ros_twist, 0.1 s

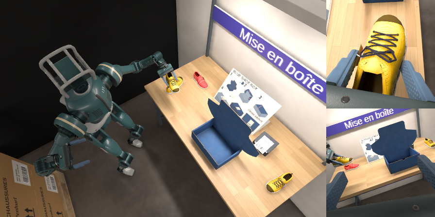R 266 -309 464, 70 71 -7, 71 -70 -5, 110. L 427 406 255, 61 -30 -73, -65 -71 -26, 68. Base. Camera 839 -401 1352, -29 44 -85, 91 41 -10

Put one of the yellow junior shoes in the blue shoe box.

right_twist: {linear: {x: 0.000, y: 0.000, z: 0.000}, angular: {x: 0.00, y: 0.00, z: 0.00}}
right_gripper: {position: 0.110}
left_twist: {linear: {x: 0.000, y: 0.000, z: 0.000}, angular: {x: 0.00, y: 0.00, z: 0.00}}
left_gripper: {position: 0.058}
cmd_vel: {linear: {x: 0.154, y: -0.177}, angular: {z: 0.34}}
